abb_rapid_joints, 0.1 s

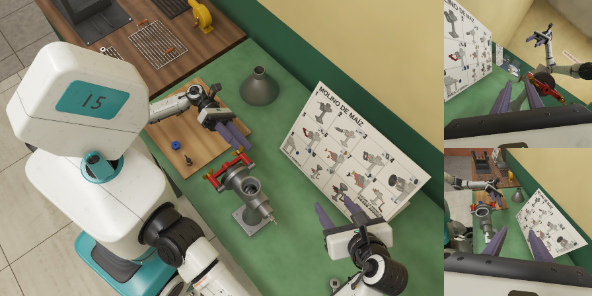R joints -29 71 76 97 -60 104 -41, 341 -467 1156, 49 59 -64, 77 -64 0, 60. L joints 35 10 -40 77 -64 70 -38, 419 -132 972, -26 -96 0, -71 19 67, 36. Torso joints 363. Base. Camera -42 -536 2096, 33 36 -88, 62 -78 -9
T_ROB_R: MoveAbsJ [-29.3,71.1,76.0,96.9,-59.8,104.1,-41.5], vmax, fine, tool0;
T_ROB_R: g_MoveTo 60.0;
T_ROB_L: MoveAbsJ [34.9,10.2,-40.0,76.9,-64.3,69.9,-38.3], vmax, fine, tool0;
T_ROB_L: g_MoveTo 35.8;
Set_torso [362.6];
Set_base [0.0,0.0,0.0];

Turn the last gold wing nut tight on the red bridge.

T_ROB_L: MoveAbsJ [36.6,10.0,-39.6,77.7,-64.4,69.4,-29.4], vmax, fine, tool0;
